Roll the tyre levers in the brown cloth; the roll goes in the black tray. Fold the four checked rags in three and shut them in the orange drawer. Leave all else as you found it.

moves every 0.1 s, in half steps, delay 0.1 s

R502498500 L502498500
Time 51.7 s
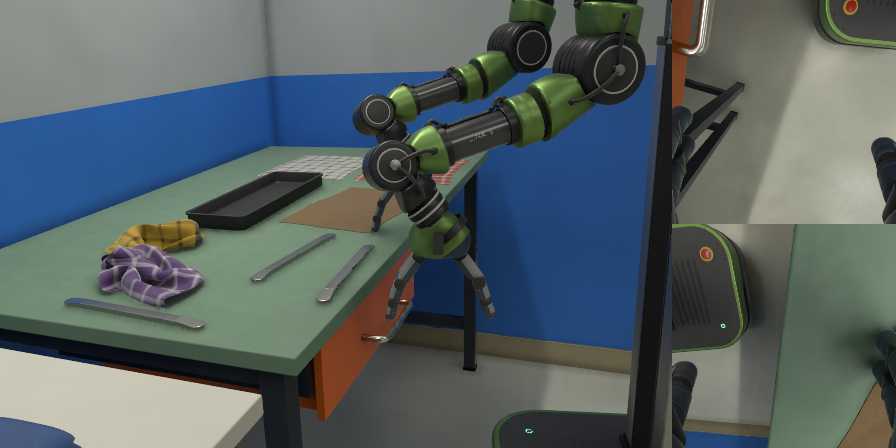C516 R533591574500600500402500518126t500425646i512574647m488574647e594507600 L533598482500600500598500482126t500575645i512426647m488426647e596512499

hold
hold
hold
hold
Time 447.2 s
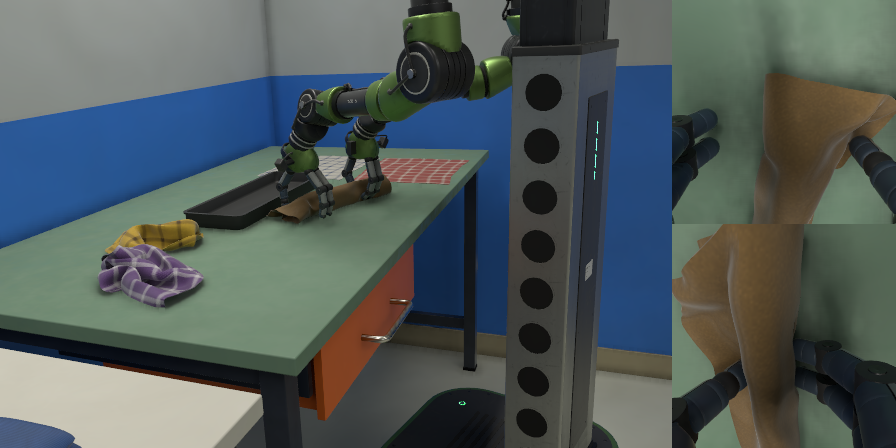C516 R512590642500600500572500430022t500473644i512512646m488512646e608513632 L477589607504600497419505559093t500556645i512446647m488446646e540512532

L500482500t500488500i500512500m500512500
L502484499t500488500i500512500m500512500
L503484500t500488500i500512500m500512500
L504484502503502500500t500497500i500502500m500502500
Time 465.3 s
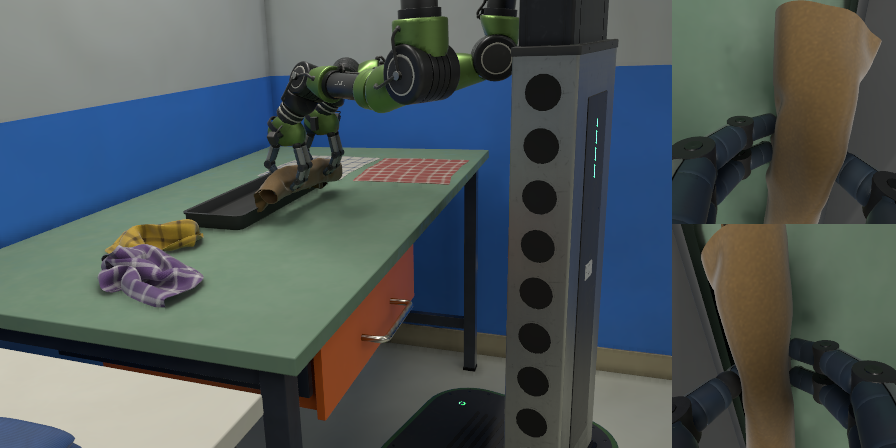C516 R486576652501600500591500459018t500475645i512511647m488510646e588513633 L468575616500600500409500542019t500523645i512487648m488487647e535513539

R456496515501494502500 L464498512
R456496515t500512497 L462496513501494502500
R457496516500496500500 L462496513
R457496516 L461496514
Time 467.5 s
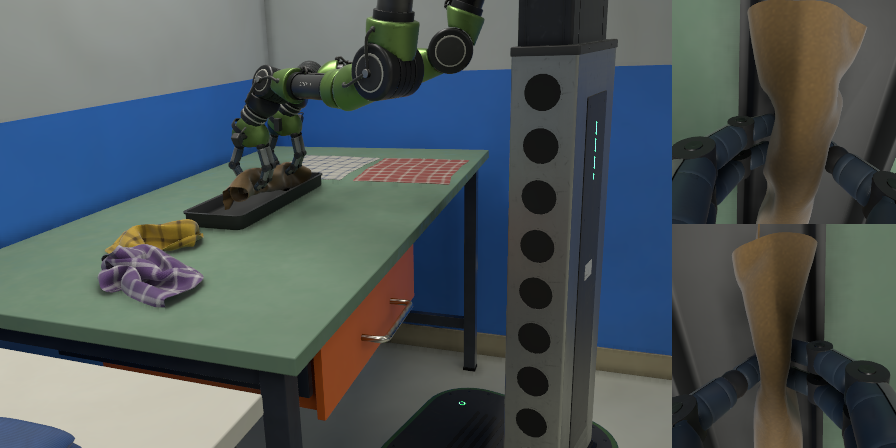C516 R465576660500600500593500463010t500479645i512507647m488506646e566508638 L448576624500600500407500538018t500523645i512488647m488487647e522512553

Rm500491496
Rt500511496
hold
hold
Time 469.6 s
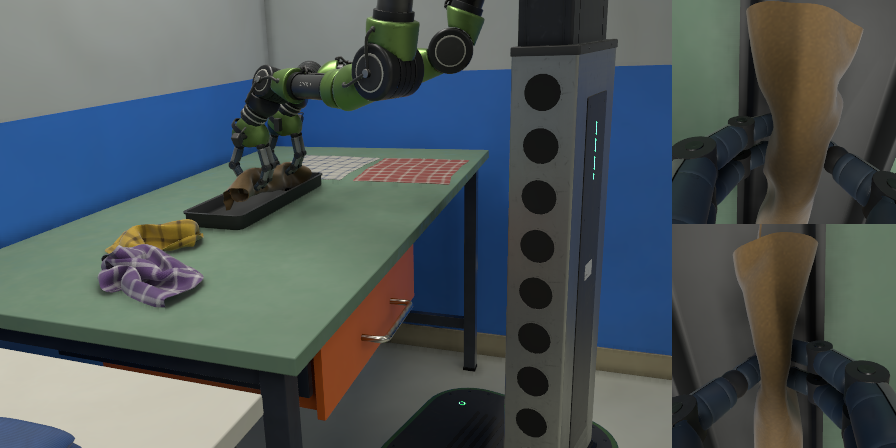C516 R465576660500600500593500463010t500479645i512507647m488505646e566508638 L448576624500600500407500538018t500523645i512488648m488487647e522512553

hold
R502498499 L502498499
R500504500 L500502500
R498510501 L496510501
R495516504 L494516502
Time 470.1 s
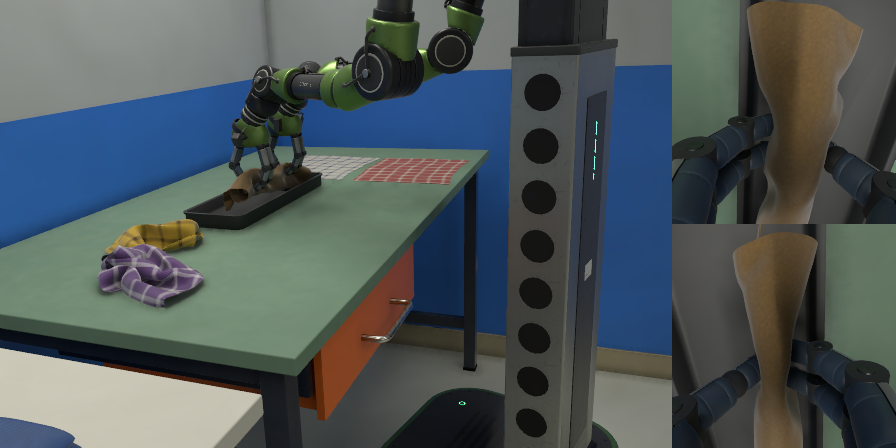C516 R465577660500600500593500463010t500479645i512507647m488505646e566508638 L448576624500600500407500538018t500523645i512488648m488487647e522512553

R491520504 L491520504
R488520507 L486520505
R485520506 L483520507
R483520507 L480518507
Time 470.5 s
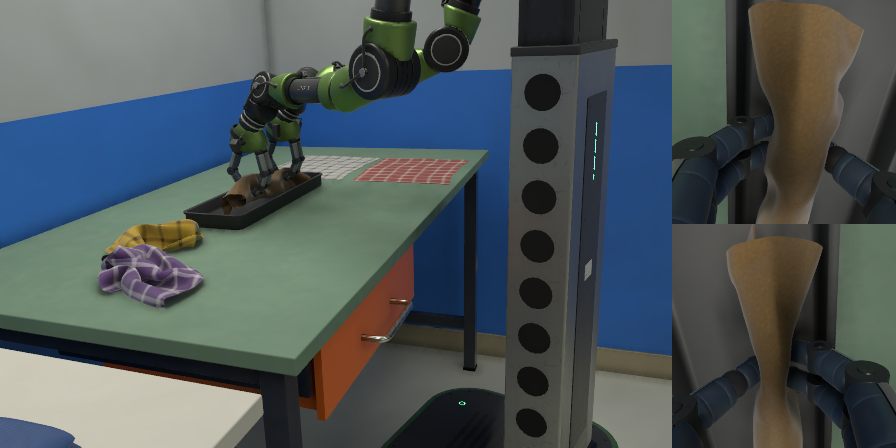C516 R463580661500600500593500463010t500479645i512507647m488505646e563507638 L446580624500600500407500538018t500523645i512488648m488487647e521512555

R482520509 L480516510
R480518507 L482514509m500512495
R485516506 L483510507
R491514504 L489504506
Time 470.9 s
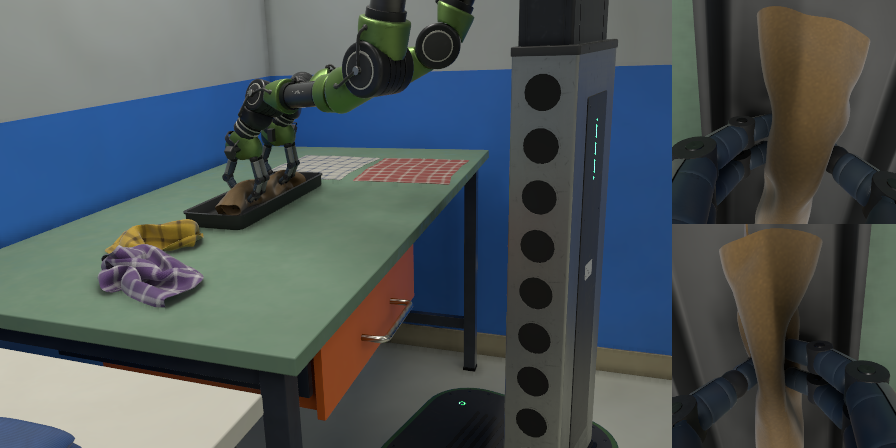C516 R459584662500600500593500463010t500479644i512507646m488506646e557504640 L442584626500600500407500538017t500522645i512489648m488487647e517511558

R497508502
hold
hold
L500498500
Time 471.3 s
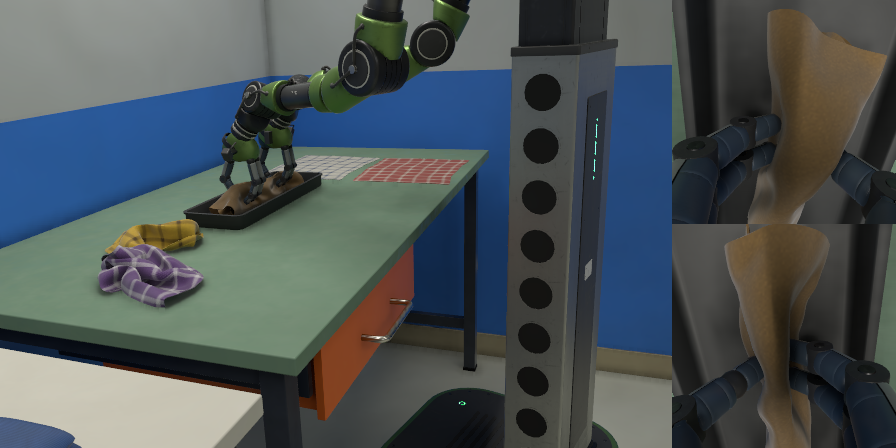C516 R458584663500600500593501463010t500479644i512507646m488506646e556504640 L441585626500600500407500538015t500522645i512490647m488489646e516511559

hold
hold
hold
hold
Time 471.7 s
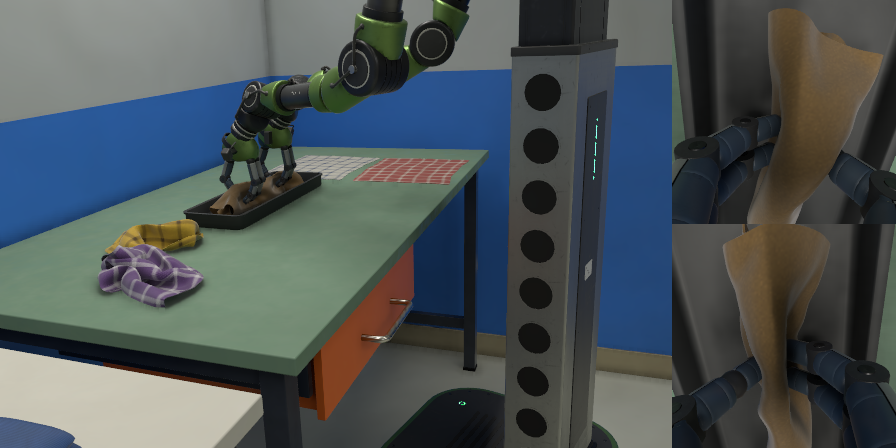C516 R458584663499600500593501463010t500479644i512506646m488506646e556503640 L441585626500600500407500538012t500519644i512491647m488490646e516511559

hold
R502506499 L500502500
R500508500 L498504501
R500510500 L497506502m500508497
R500510500 L497506502t500494498i500506497m500505498
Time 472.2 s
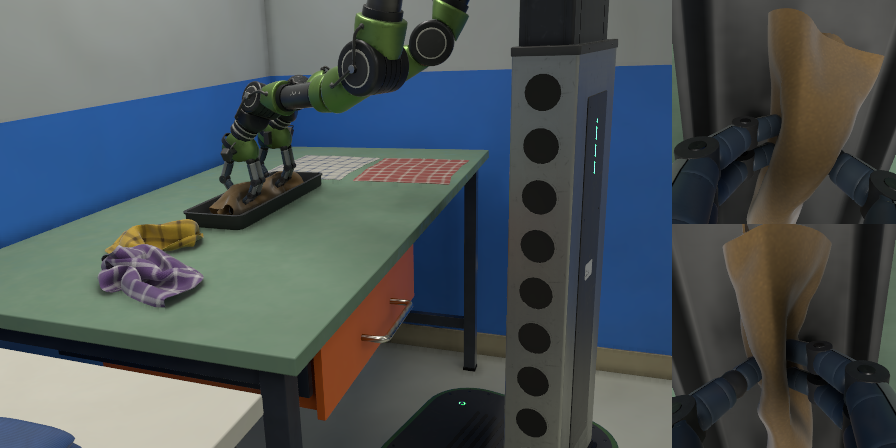C516 R457585663499600500593501463010t500479644i512506646m488506646e555503640 L440585627499600500407499538012t500519644i512491646m488490646e516511559

R500496500500500500500 L500496500t500497499i500504498m500503499
L503496498
R504494499 Lt500496499
Lt500495499i500504499m500503499
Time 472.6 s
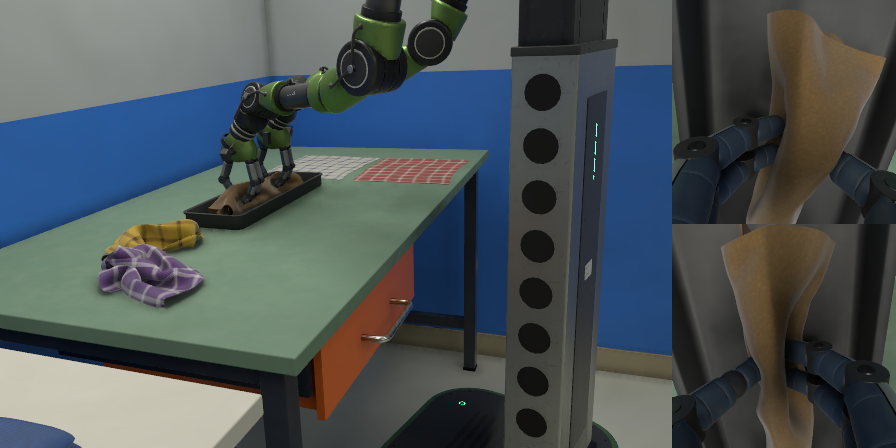C516 R457585663499600500593501462010t500479644i512506646m488506646e555503640 L440585627500600500407500538012t500520644i512492646m488490646e516510559

Lt500494499i500505499m500504499
Lt500493498i500506498
Lt500492498i500506498m500505498
L502496499t500491497i500507497m500506497
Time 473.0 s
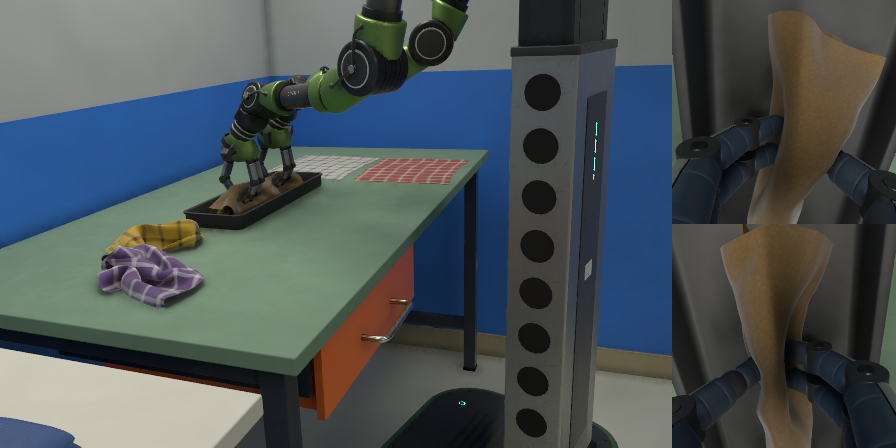C516 R457585663499600500593501462010t500479644i512506646m488506646e555503640 L440585627500600500407500538010t500519645i512493646m488491646e516511559

Li500508497m500507497
Lt500490496m500508497
Lt500489496i500509496
hold
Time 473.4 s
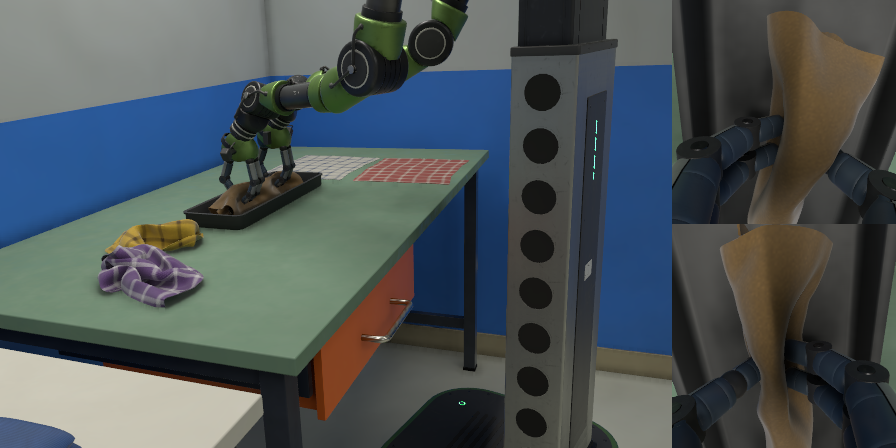C516 R457585663499600500593501462010t500479644i512506646m488506646e555503640 L440585627500600500407500538009t500519645i512493646m488491646e516511559

R502500499t500510497i500493497m500494497 L503500500t500491497i500506497m500505498
R503500498t500502500i500506500m500507500 L504502499t500500499i500494500m500495500
Rt500492501i500520501m500520501 Lt500510501i500481501m500482501
R504498499t500488501i500522500m500522500 Lt500514501i500478500m500479500
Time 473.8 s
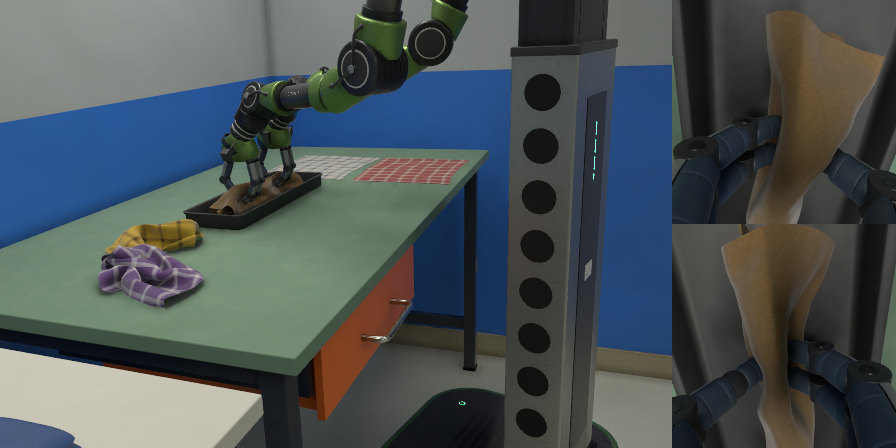C516 R457585663499600500593501463012t500480644i512509646m488509646e555503640 L440585627500600500407500538013t500519644i512490646m488488646e516511559

Rt500488501i500519500m500519500 Lt500514501i500482500m500483500
Rt500494500m500510500 Lt500506500
Rt500498500i500504500 Li500496500m500497500
hold
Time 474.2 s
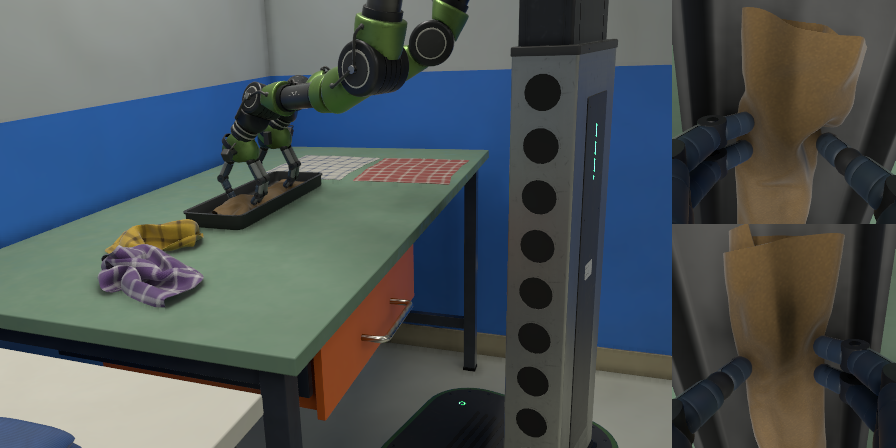C516 R457585663499600500593501463046t500467645i512530647m488530646e555503640 L441585626500600500407500538046t500533645i512470646m488469646e516511559

R502498499t500501500 L503498498
R505498496 L506498498
R508496497 L508496497
R509496496 L508496497
R508494497 L508496497
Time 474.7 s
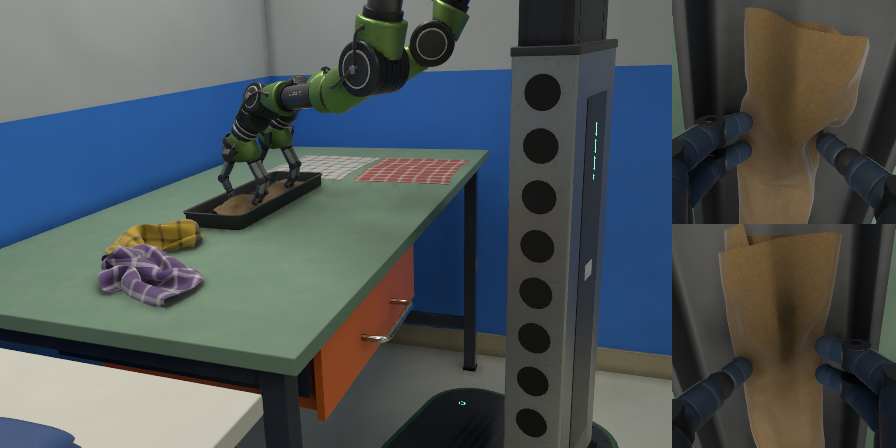C516 R458585663499600500593501463045t500468645i512531647m488530647e556504640 L441585626500600500407499538046t500532645i512469646m488469646e517511559

R508494497 L508496497
L508496497
R506496498
R506498498
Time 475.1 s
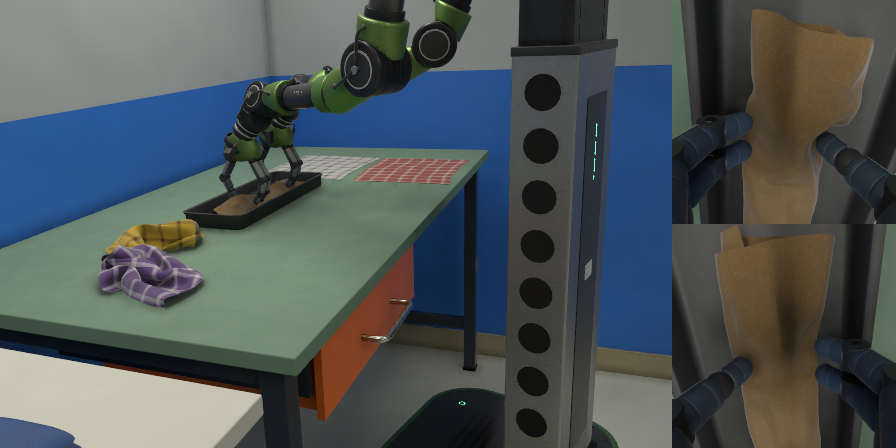C516 R459584663499600500593501463045t500468645i512531647m488530647e557504640 L442584626500600500407500538046t500532645i512469646m488469646e517511558

hold
hold
hold
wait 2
R502492499 L502492499
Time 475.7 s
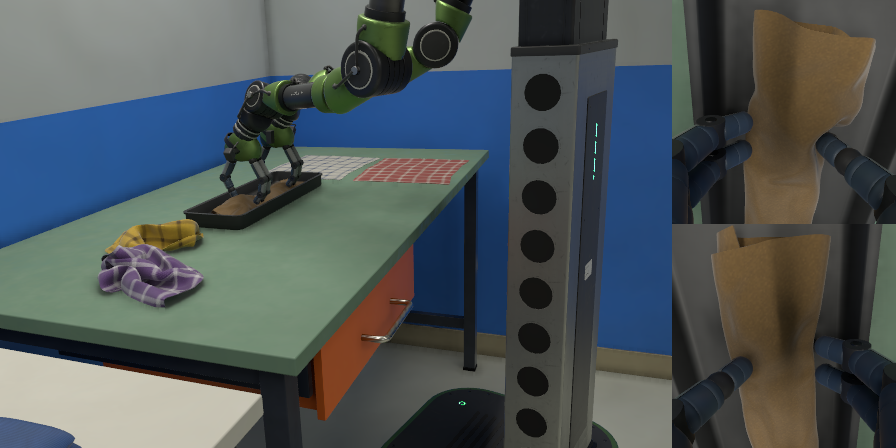C516 R459584662499600500593501463045t500468645i512531647m488530647e558504639 L442584626500600500407500538046t500532645i512469646m488469646e518511558

R503486500 L502486499
R504474502 L502474496
R505462506 L501462492
R510454517500502500500 L497452480500498500500
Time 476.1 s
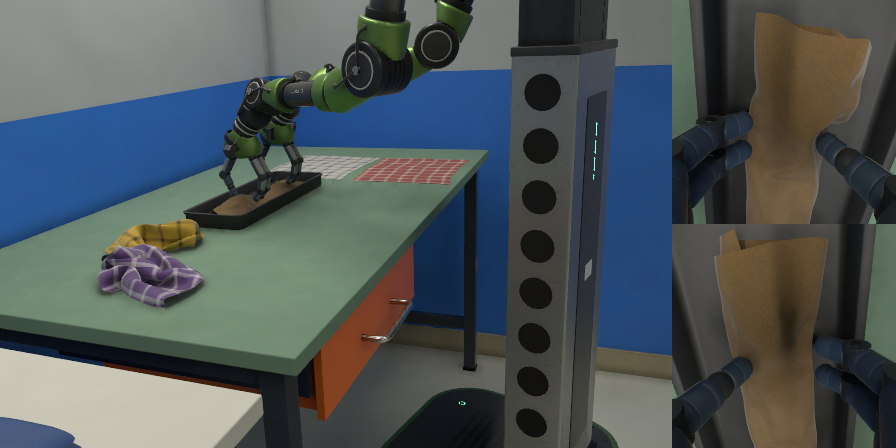C516 R459582663499600500593501463045t500468645i512531647m488530647e558505639 L442582625500600500407500538046t500532645i512469646m488469646e518511557

R515450531500504500500 L492450466500496500500
R523458548500508500500 L486458448500492500500
R528468559500510500500 L483468436500490500500
R531476566500512500500 L479474428500488500500
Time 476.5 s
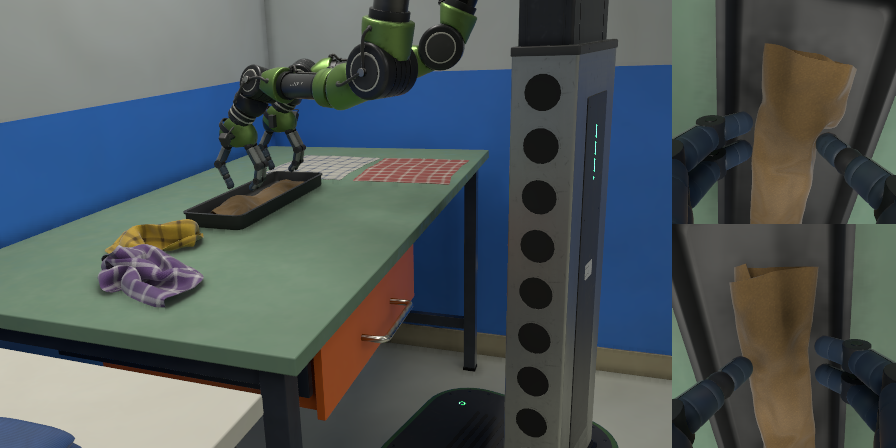C516 R462574669499600500591501459045t500468645i512531647m488530647e562506641 L440574618499600500406499535046t500532645i512469646m488469646e520512553

R534478569499512498500 L480480425499488498500
R534480569499512498500 L478480427500490500500
R533482568499510498500 L479482428500490500500
R529484560502510499500 L483482436500490500500
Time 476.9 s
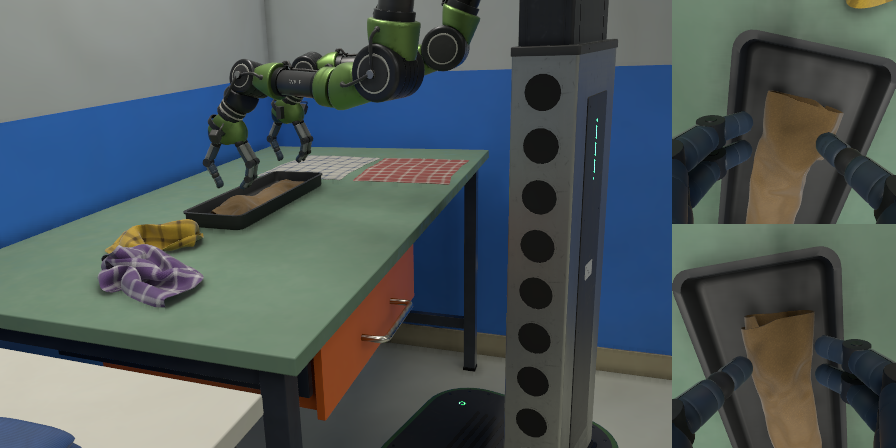C516 R466571679500600500589500454045t500468645i512531647m488530647e564507643 L437571608500600501404500529046t500532645i512469646m488469646e522513550

R525486551502508499500 L485484446
R519488536 L490488460498494501500
R512492523500504500500 L494492472
R507496512
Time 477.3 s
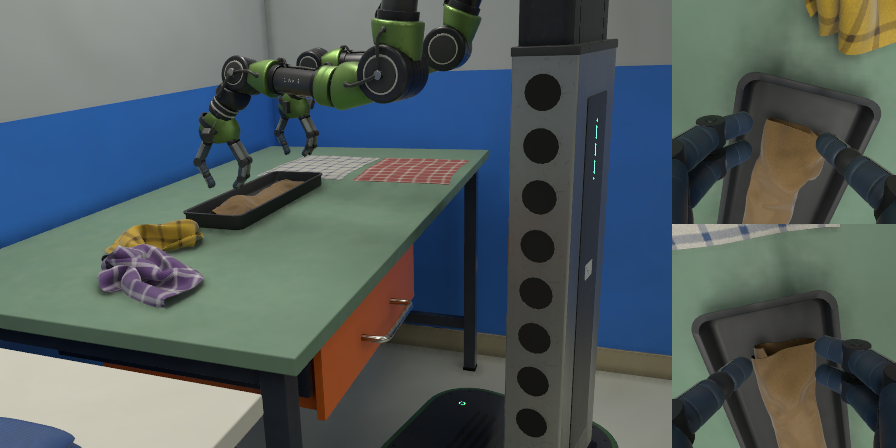C516 R470569687500600500587500451045t500468645i512531647m488530647e565507645 L434569599500600501403500525046t500532645i512469646m488469646e524513548

L500498493
hold
hold
hold
R506498495t500492500i500509500m500509500 L506498501t500509500i500491500m500491500
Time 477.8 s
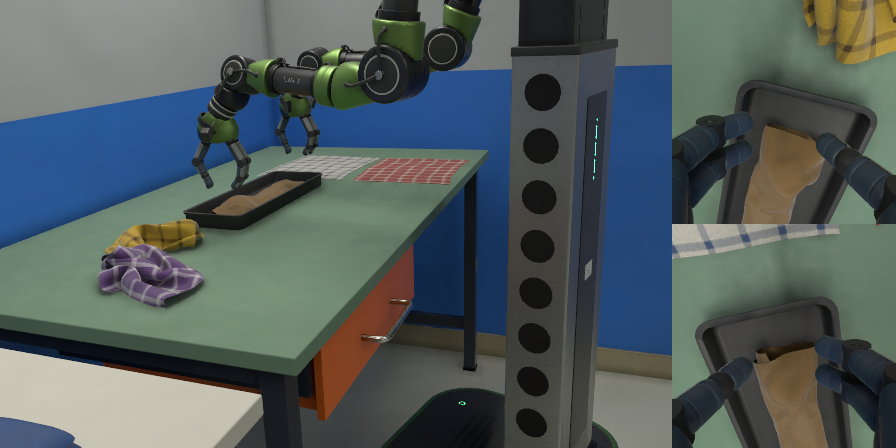C516 R470569689500600500586500450045t500468645i512531647m488530647e565507645 L434569598499600500403499525046t500532645i512469646m488469646e525513547

R511498492t500483500i500517500m500517500 L510498503t500517500i500483500m500482500
R521500485t500479500i500521500m500521500 L520500503t500520500i500480500m500479500
R532500479 L528502504
R545502470 L540502508500502500500m500493500
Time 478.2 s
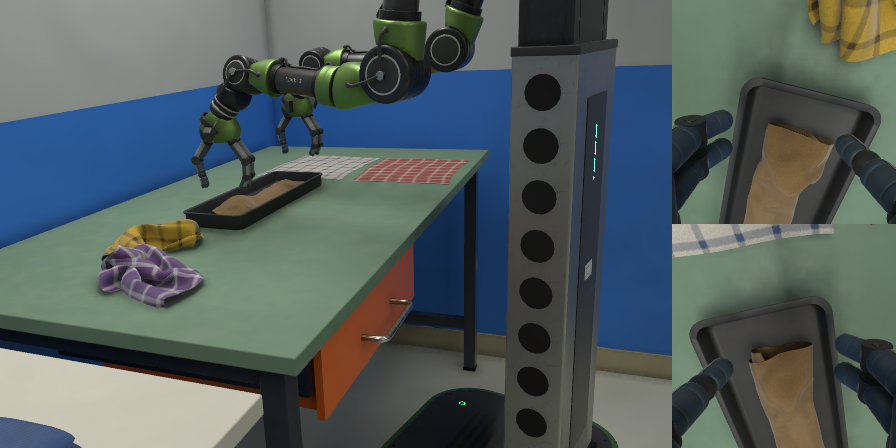C516 R472569687500600500586500450081t500450646i512548647m488548647e567507645 L435569599499600500403499525081t500550645i512452647m488451647e525513547

R554504462 L547504510i500497500
R560506456 L554504512
R563506454 L557506513500502500500
R563506454500502500500 L559506513
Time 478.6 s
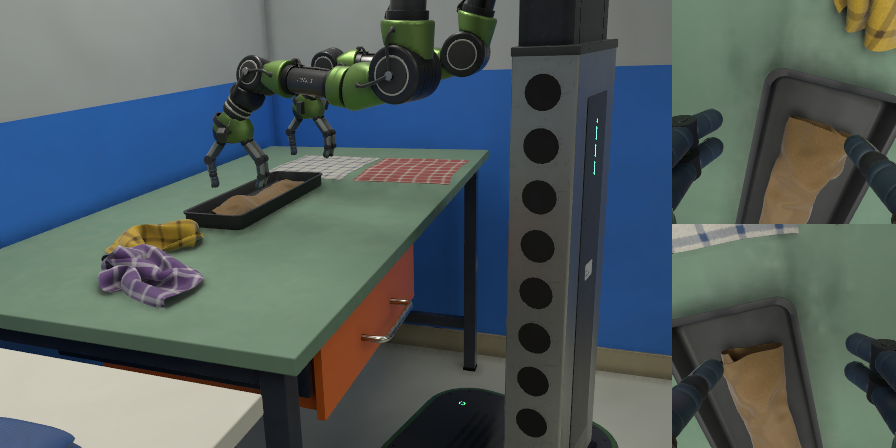C516 R481570681500600500586500450090t500446645i512553647m488553647e575510641 L443570600499600500403499526090t500554645i512447647m488447647e529513545

R564506455 L558506512500504500500
R566506454 L558504512
R564506453 L557504513
R564506453 L558506512502502499500
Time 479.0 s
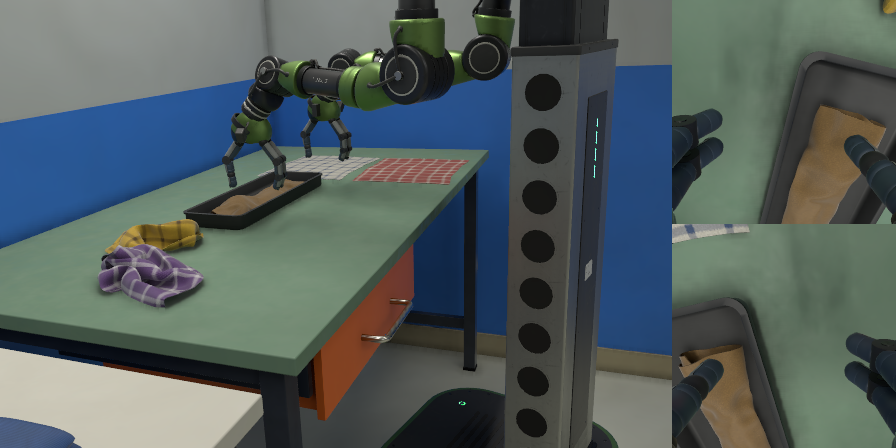C516 R491571674500600500586500449090t500446645i512553647m488553647e586513636 L452571602499600500404499527090t500554645i512447647m488447647e534513541

R564506453 L557506513502502499500
R564506453 L558506512
R564504453 L558504515500504500500
R564504455 L558506512
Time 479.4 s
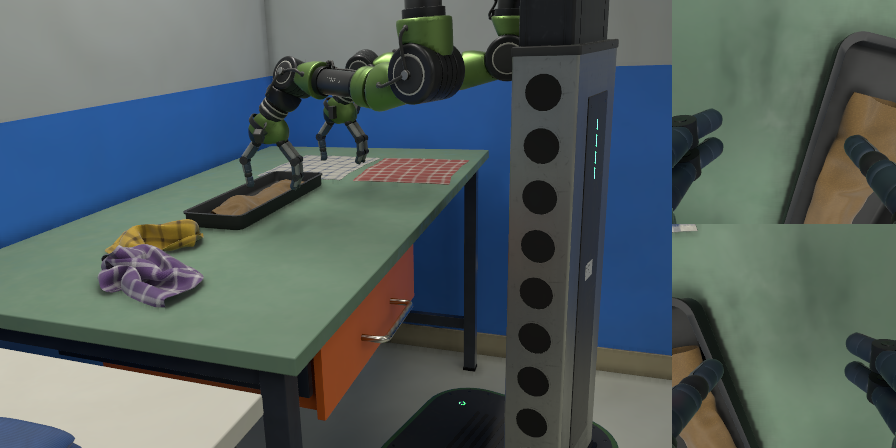C516 R501572666500600500586500449090t500446645i512553647m488553647e597513632 L461572605499600500404499528090t500554645i512447647m488447647e537513537

R566506454 L558506512
R564506453 L558506512499502498500
R564508453 L558506515
R556510451 L559510519502504499500
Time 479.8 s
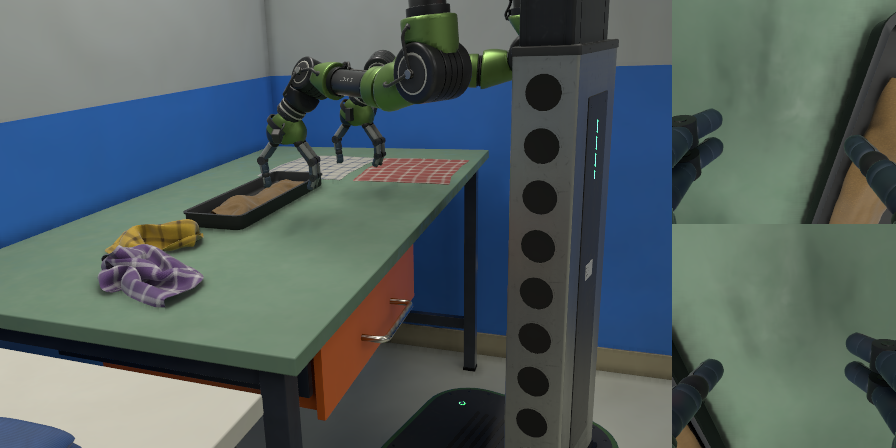C516 R511573659500600500586500449090t500446645i512553647m488553647e609512629 L471573607500600500405500530090t500554645i512447647m488447647e539513533

R546516451500496500500 L558516522502506499500
R520526450500488500500 L556526528500508500500
R496534454500482500500 L549532533500510500500
R479538461500480500500 L539534536500510500500
